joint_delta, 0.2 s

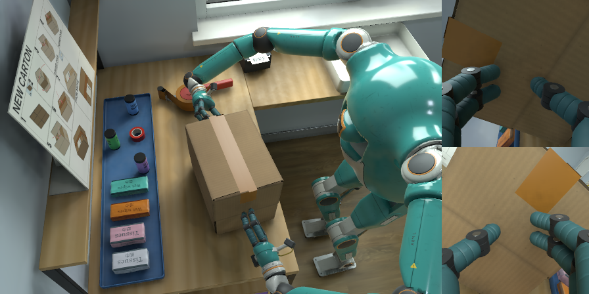R joints 78 60 -74 54 4 90 114, 545 -182 148, -18 98 4, 74 11 66, 30, tips 0 -24 145, 12 23 147, -12 23 147. L joints 75 81 -83 93 21 58 72, 496 179 145, 14 -99 -1, -40 -4 -92, 30, tips 0 24 145, 12 -23 147, -12 -23 147. Torso joints 411. Base. Camera 647 628 1144, -9 -58 -81, -98 18 -2

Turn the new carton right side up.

R501491501529494463495499t500501500i500500500m500500500 L499479507508506470492499t500500500i500500500m500500499 B500500500
